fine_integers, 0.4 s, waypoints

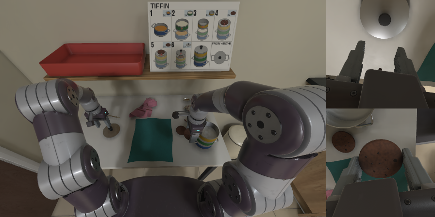R 333 -138 166, 1 1 -100, -100 -3 -1, 68. L 419 344 115, -1 -1 -100, 0 -100 1, 50. Base. Head 0 48. Camera 20 1 701, 67 0 -74, 0 -100 0
33251,-13790,16611,-22454,21817,-22,6816,41895,34351,11473,31354,14,-169,5004,0,0,0,-12,8380

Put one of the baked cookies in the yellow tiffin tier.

36860,-23560,17094,-22554,21924,-143,6688,41896,34348,11476,31355,15,-165,5004,12,13,3,-15,8378
